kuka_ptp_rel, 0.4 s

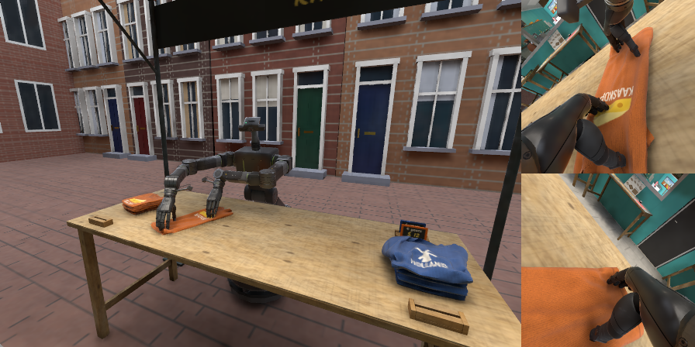R joints 97 24 -93 51 88 -47 5, 733 -162 17, 1 1 -100, 92 40 1, 92, tips 15 -7 124, 21 97 127, 4 103 125, -12 104 122, -28 101 104. L joints 94 6 -92 96 47 -96 100, 510 -59 18, 1 1 -100, -98 -20 -2, 91, tips 15 5 124, 21 -98 126, 4 -103 125, -12 -104 121, -28 -103 103. Torso joints 183. Base. Camera 1568 746 545, -88 -41 -22, -42 91 0

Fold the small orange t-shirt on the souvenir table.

R: PTP_REL {A1 -0.61, A2 -0.93, A3 1.32, A4 -1.84, A5 1.73, A6 -0.39, A7 -4.59}
R: GRIP(90.6)
L: PTP_REL {A1 -0.26, A2 -1.86, A3 0.20, A4 -1.48, A5 0.12, A6 -1.95, A7 2.07}
L: GRIP(89.1)
